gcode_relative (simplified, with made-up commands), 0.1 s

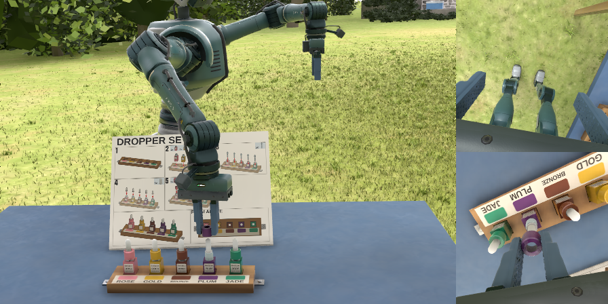R 165 -747 125, 0 -1 -100, -98 19 0, 23. L 461 62 350, 0 0 -100, 0 -100 0, 110. Base. Camera 321 -1948 612, -8 96 -25, 100 7 -4

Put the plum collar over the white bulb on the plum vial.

T1 G91 G1 X0.0 Y-0.1 Z-2.5 A-0.2 B0.2 C0.1 S13.7
